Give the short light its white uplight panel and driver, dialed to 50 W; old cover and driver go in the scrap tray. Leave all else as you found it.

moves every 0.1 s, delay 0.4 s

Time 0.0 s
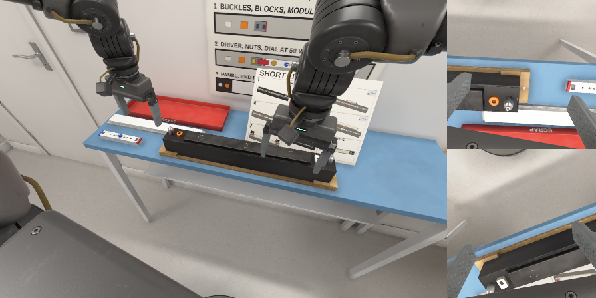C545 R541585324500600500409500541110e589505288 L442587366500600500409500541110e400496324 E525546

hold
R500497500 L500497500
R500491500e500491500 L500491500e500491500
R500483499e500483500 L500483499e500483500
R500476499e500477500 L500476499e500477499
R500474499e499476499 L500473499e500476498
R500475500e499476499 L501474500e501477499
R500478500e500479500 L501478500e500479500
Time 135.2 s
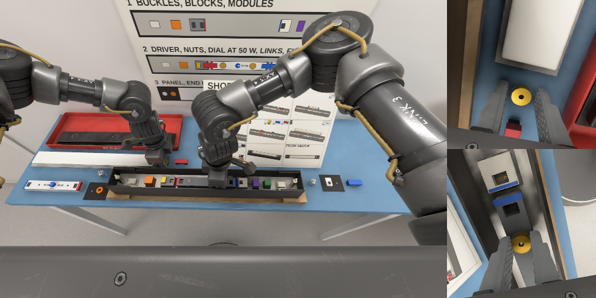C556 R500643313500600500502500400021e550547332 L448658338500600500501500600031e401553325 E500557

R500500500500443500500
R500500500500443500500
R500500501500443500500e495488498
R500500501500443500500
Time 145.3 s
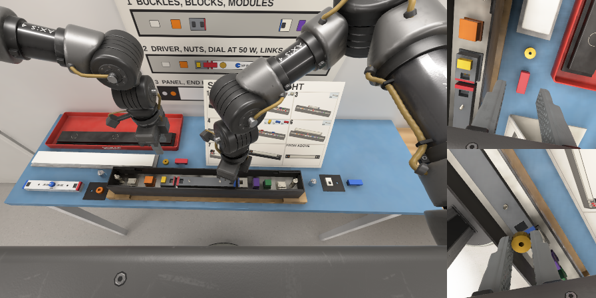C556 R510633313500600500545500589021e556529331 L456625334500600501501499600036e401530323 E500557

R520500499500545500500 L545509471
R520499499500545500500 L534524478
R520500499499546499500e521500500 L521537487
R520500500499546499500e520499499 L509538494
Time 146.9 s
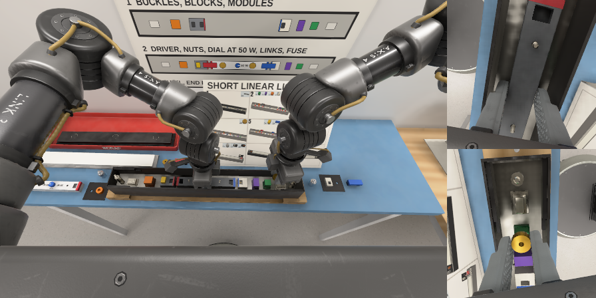C557 R543633312500600500510500400021e591532330 L489645313500600500501500600031e439547332 E500557

hold
L499496500
L499491500
L500486500
L500485499e500484500
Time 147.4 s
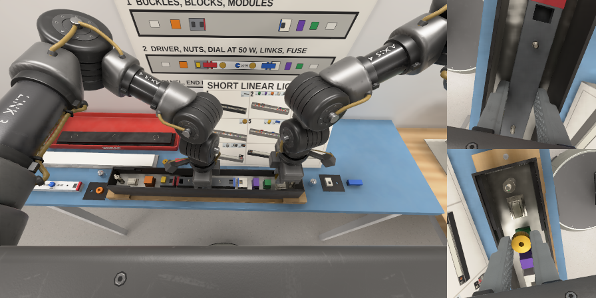C556 R544632312500600500499500400021e592531329 L489645313500600500501500600029e439547333 E500557

L500484499
L500484500
L500479500
L498473502
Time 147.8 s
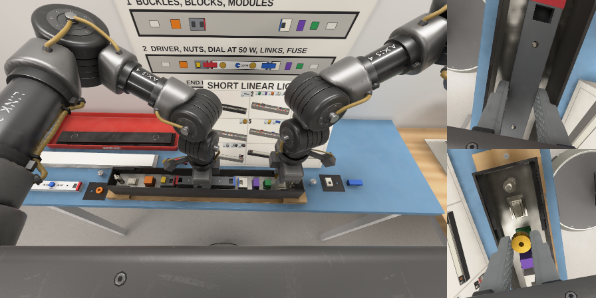C557 R544632312500600500499500400021e592531329 L489642313500600500501500600029e439545332 E500557

L490470509501500500500
L480473519
L470484529501500500500
L464495536501500500500
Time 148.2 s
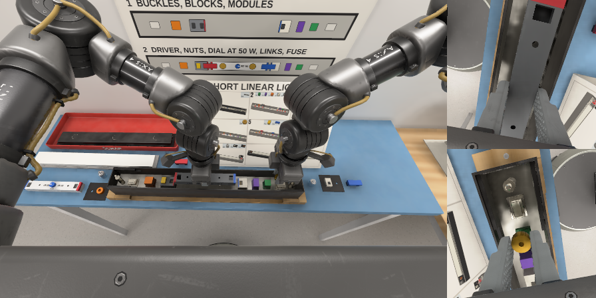C557 R544633312500600500499500400021e592532329 L489636313500600500501500600029e439539332 E500557

L461501539501500500500e458498493
L461501539502500500500e460498491
L462501538e465499491
L461500538502500500500e468500490
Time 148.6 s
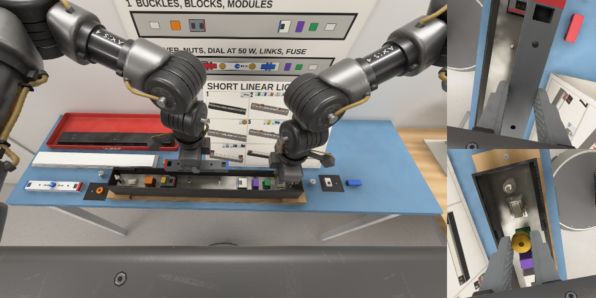C556 R543633312500600500499500400021e592532329 L481626320500600501502499600029e428530331 E500557

L461500538502500500500e471499490
L461501538502500500500
L462501539502500500500
L461501538502500501500
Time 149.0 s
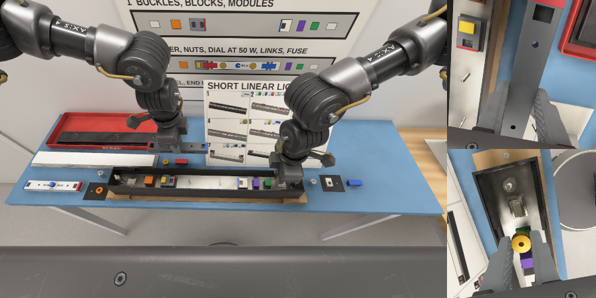C557 R544633312500600500499500400021e592531329 L465626336500600503502497600029e411529327 E500557

L461501538
L462502538502499500500
L465511537
L470520534502500500500e504513504
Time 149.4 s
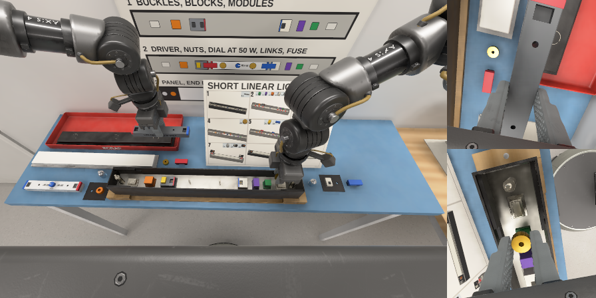C557 R544633312500600500499500400021e592531329 L449626353500600505502495600029e401530323 E500557

L480530526
L491533518
L498529510
L501520505
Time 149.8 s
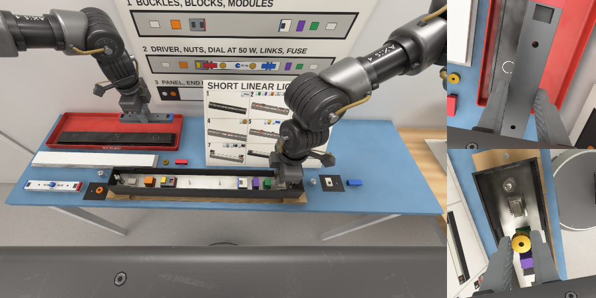C556 R544633312500600500499500400021e592531329 L432628369500600506501494600029e397533322 E500557

L502509501501500500500
hold
hold
L501499500
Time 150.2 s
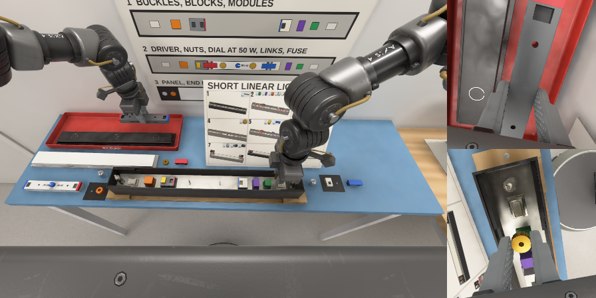C557 R544633312500600500499500400021e592531329 L426641377500600507502493600029e400541324 E500557

hold
L501504500
L500511500
L500517500
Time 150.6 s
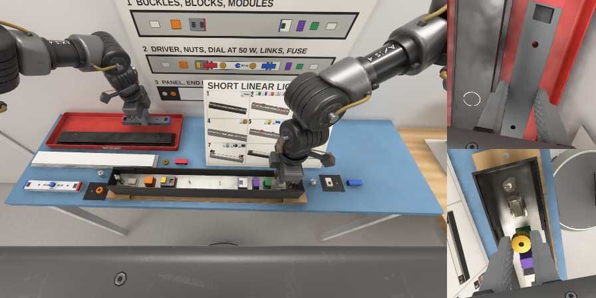C556 R544633312500600500499500400021e592531329 L427644377500600508502492600029e401543325 E500557

L500519500
L501516500
L500512499
L500506499501500500515
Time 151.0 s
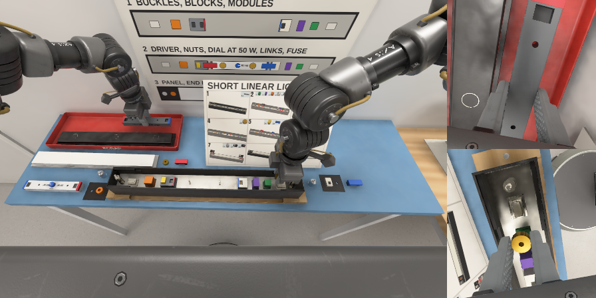C557 R544633312500600500499500400021e592531329 L427646378500600508502492600029e402545325 E500557

L500503499500500500505
hold
hold
hold
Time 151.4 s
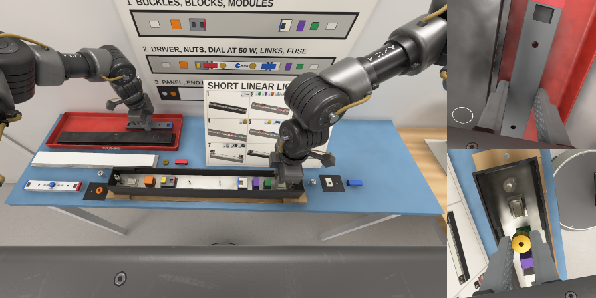C557 R544633312500600500499500400021e592531329 L427653378500600508502492600029e403550325 E500557

hold
hold
L500491500
L500482499500502500500
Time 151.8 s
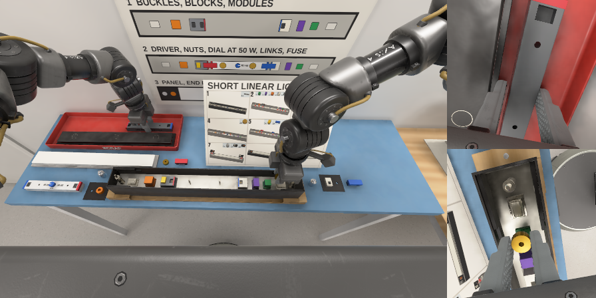C556 R544633312500600500499500400021e592531329 L427654378500600508502492600034e403551326 E500557

L501471494499510501500
L500463488498519501500
L499455482496528501500
L497453477495536502511
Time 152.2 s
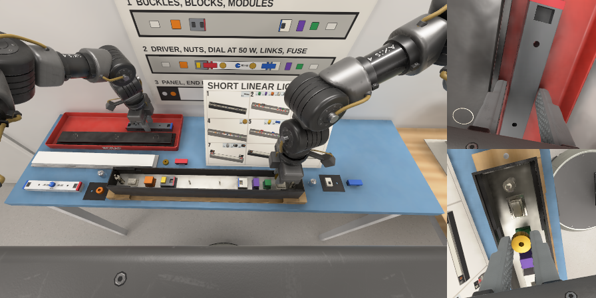C557 R544633312500600500499500400021e592531329 L427652378500600508502492600034e403550326 E500557

L490459473496540502500e478471485
L479470470496541501500e469481480
L467483467497541500500e463489476
L459494466498541500500e456497470
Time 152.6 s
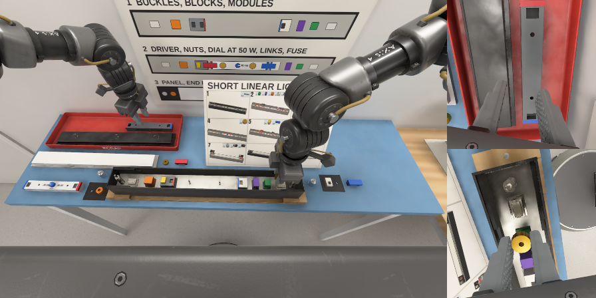C557 R544633312500600500499500400021e592531329 L427635372500600504533496594034e399538323 E500557

L455500465499540500500e456500467
L455500466500539500500e461498466
L457500466500538500500e461504463
L457500466500539500500
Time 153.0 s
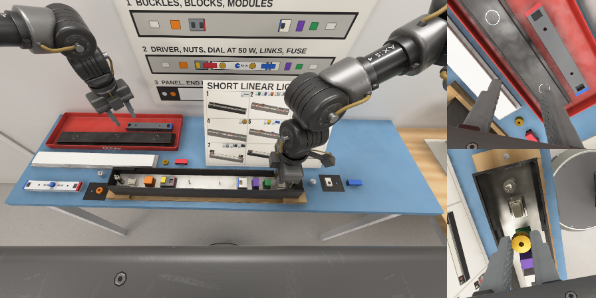C557 R543633312500600500499500400021e592531329 L417625359500600500580500560045e387528315 E500557

L456500466500539500500
L456500466499539500500
L457500467499539500500
L457500467500539500500
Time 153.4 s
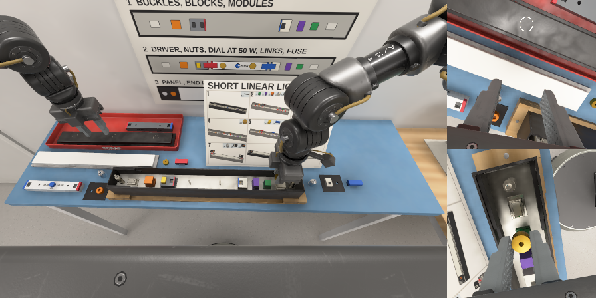C556 R544633312500600500499500400021e592531329 L398625345500600501600500507045e369529301 E500557

L456500466500539501500
L457501466500540501500
L461509469500542500500
L467519474500543500500e488522468
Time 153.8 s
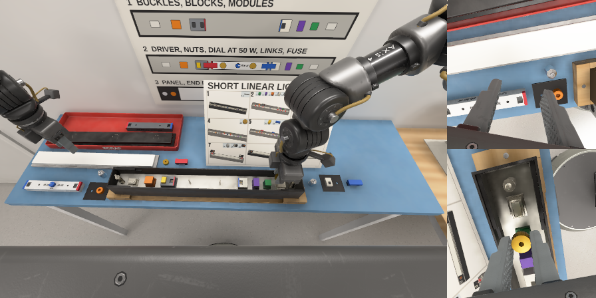C556 R544633312500600500499500400021e592531329 L380625330501600500588499452045e356531283 E500557

L477529482500541501500e493521481
L487535490499536501500e497517496
L495530497500526501500e500513503
L499520500500516500500
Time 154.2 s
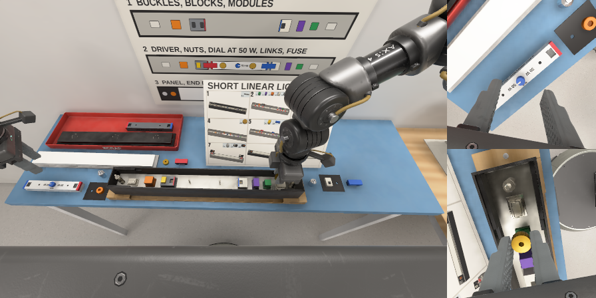C556 R544633312500600500499500400021e592531329 L363627317501600500546500411045e348537264 E500557

L501509500500508500500
L501503499500503500500
hold
hold
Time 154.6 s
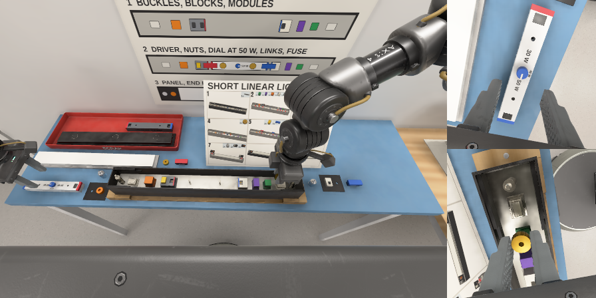C557 R544633312500600500499500400021e592531329 L358640313500600500502500400045e346545260 E500557

hold
L500505501
L500511500
Re501500500 L499519500e501509504
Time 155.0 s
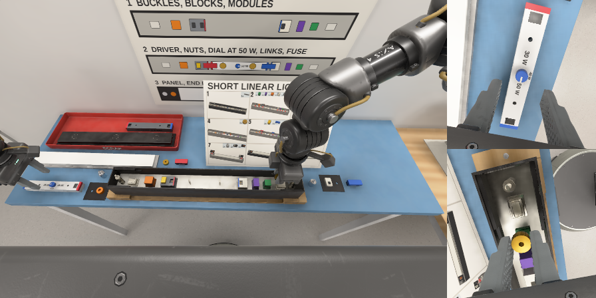C556 R544633312500600500499500400021e592532329 L358642313500600500497500400045e346545261 E500557

L499523500
L500522499
L500517500
L501512500
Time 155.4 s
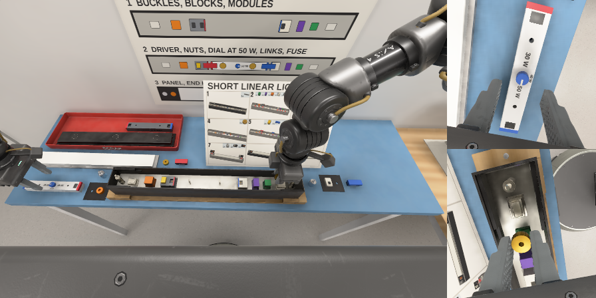C556 R544633312500600500499500400021e592531329 L358645313500600500498500400045e346546262 E500557

L501509500
hold
hold
hold
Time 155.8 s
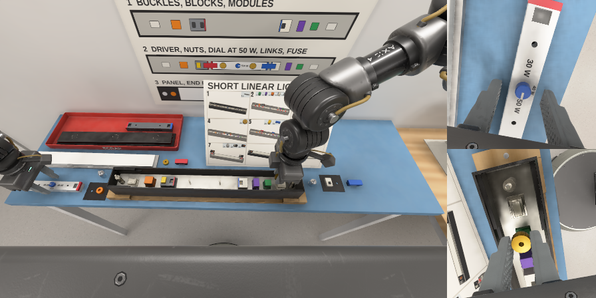C557 R544633312500600500499500400021e592531329 L358654313500600499498499400045e347549264 E500557

L500500500500500500475
hold
hold
hold
hold
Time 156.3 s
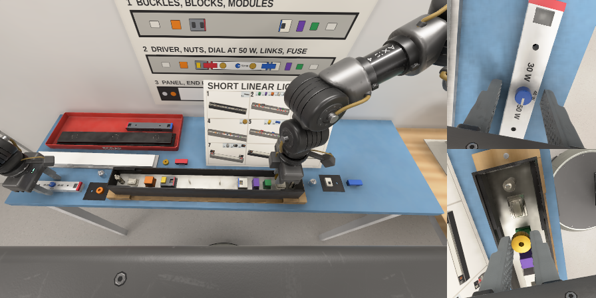C556 R544633312500600500499500400021e592531329 L358655313500600500498500400045e347550265 E500557

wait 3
L500491500
L500482500
L500473500501499500500
L502469500500495500500
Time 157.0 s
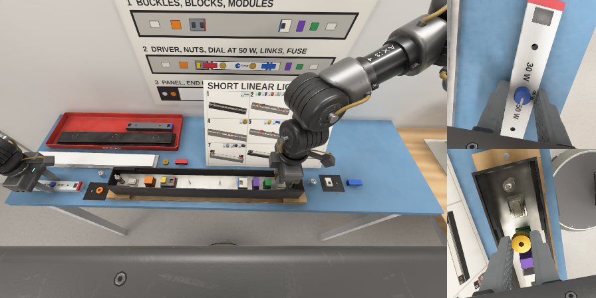C556 R544633312500600500499500400021e592531329 L358655313500600500498500400029e347550265 E500557

L506472499500483500500
L510479500500470500500
L512488500500461500500
L513494501500456500500
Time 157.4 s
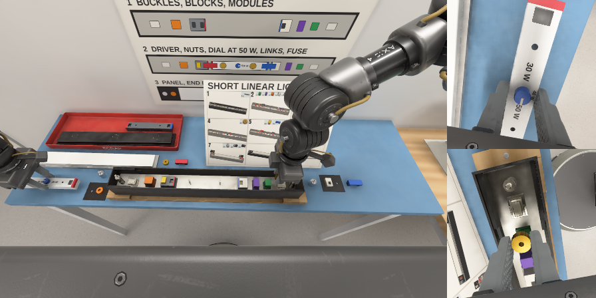C557 R544633312500600500499500400021e592531329 L358647313500600500499500400029e347548262 E500557

L513497500499455500500e501497505
L514497500500455500500e501496504
L514496500500455500500
L513495499500454500500
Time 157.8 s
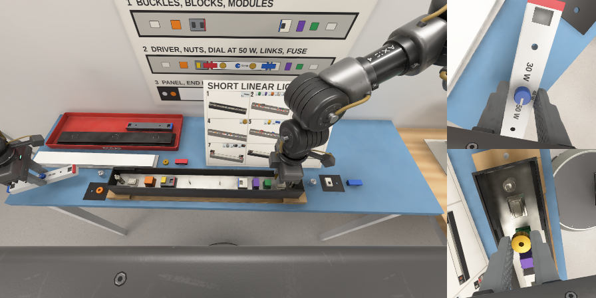C557 R544633312500600500499500400021e592531329 L362640313500600500543500410029e346547260 E500557

L512494500500454500500
L512493500500454500500
L512492500500454500500
L512492499500454500500
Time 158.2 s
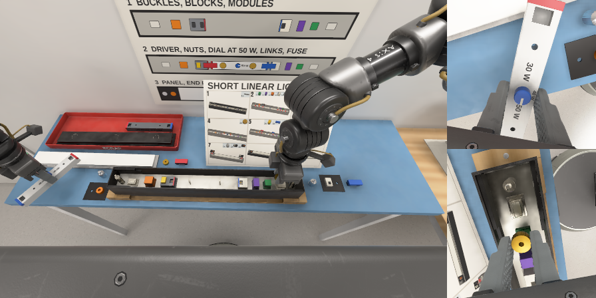C557 R544633312500600500499500400021e592531329 L367639313500600500590500456029e346546262 E500557

L511492499500455500500e502496503
L511492500500454500500e501495504
L511491500500454500500e501496504
L511491500500454500500e501498504
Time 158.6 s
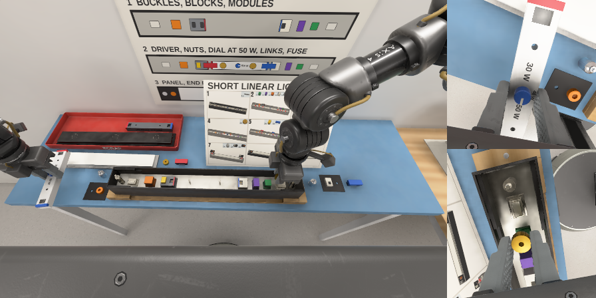C557 R544633312500600500499500400021e592531329 L372636313500600500598500521029e347546263 E500557

L512490500500454500500e502497505
L516491499499456500500e503496509
L526492499500462500500e506497515
L538494500500472500500e510492525
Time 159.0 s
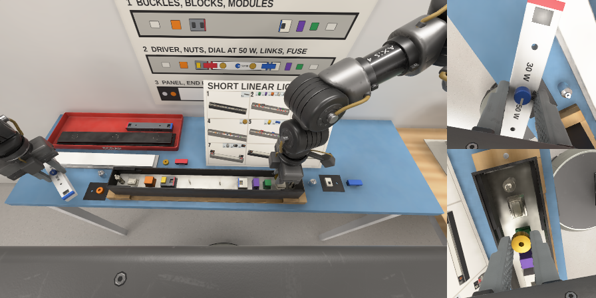C557 R544633312500600500499500400021e592531329 L377633313500600500564500577029e347545264 E500557

L548497500500485499500e515488534
L555498500e520488542
L557499499
L557499499
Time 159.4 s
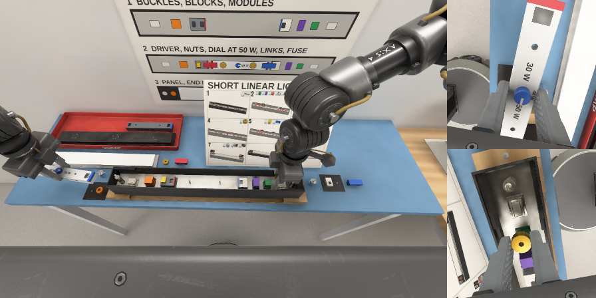C556 R544632312500600500499500400021e593531329 L385629313499600500510500599029e349543268 E500557

L557500499e539486552
L556499499e547485552
L556498499e548490548
L557499499e553497545
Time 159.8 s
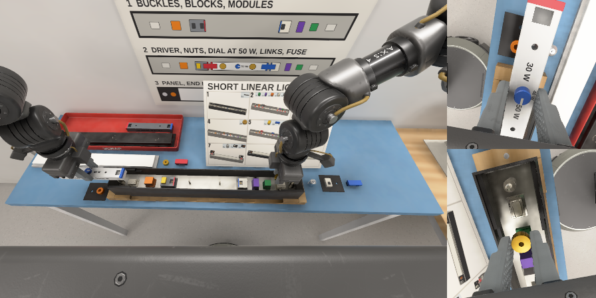C557 R544633312500600500499500400021e592532329 L408630313500600500502500600029e356540285 E500557

L557499500e558497542
L556499500e559498536
L556499499e561499531
L556499499e561499526
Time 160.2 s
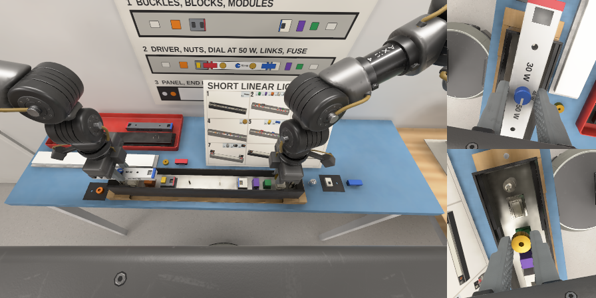C557 R544633312500600500499500400021e592531329 L431629313500600500502500600029e374535307 E500557

L557499499e563499521
L557500499500500500500
L556499499
L552500499
